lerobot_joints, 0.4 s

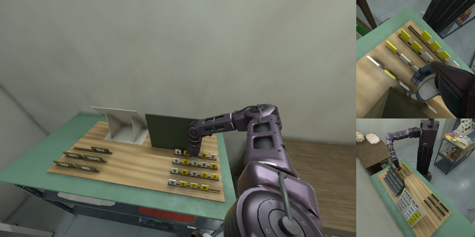R joints 89 70 -122 98 88 -58 -107, 407 -381 94, 39 -40 -83, -59 58 -56, 19, tips 13 24 105, 20 55 106, 5 55 106, -8 34 55, -18 33 50. Torso joints 789. Base. Camera 126 -49 682, 63 -46 -63, -59 -81 0
{"j1.pos": 88.6, "j2.pos": 70.1, "j3.pos": -122.1, "j4.pos": 98.0, "j5.pos": 87.6, "j6.pos": -58.0, "j7.pos": -107.1, "grip.pos": 23, "thumb_x.pos": 12.8, "thumb_y.pos": 23.6, "thumb_z.pos": 105.0, "index_x.pos": 19.9, "index_y.pos": 54.9, "index_z.pos": 105.8, "middle_x.pos": 5.3, "middle_y.pos": 54.6, "middle_z.pos": 105.6, "ring_x.pos": -8.0, "ring_y.pos": 34.0, "ring_z.pos": 55.4, "little_x.pos": -17.8, "little_y.pos": 32.8, "little_z.pos": 49.8, "t1.pos": 789.3, "forward.pos": 0.0, "left.pos": 0.0, "turn_left.pos": 0.0}

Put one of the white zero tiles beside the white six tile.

{"j1.pos": 88.6, "j2.pos": 69.8, "j3.pos": -122.1, "j4.pos": 98.0, "j5.pos": 87.6, "j6.pos": -58.1, "j7.pos": -106.9, "grip.pos": 23, "thumb_x.pos": 13.0, "thumb_y.pos": 24.1, "thumb_z.pos": 104.9, "index_x.pos": 19.9, "index_y.pos": 54.4, "index_z.pos": 105.3, "middle_x.pos": 5.3, "middle_y.pos": 54.6, "middle_z.pos": 105.5, "ring_x.pos": -8.1, "ring_y.pos": 33.3, "ring_z.pos": 54.8, "little_x.pos": -17.6, "little_y.pos": 32.9, "little_z.pos": 49.7, "t1.pos": 789.3, "forward.pos": -1.2, "left.pos": -1.3, "turn_left.pos": 0.0}
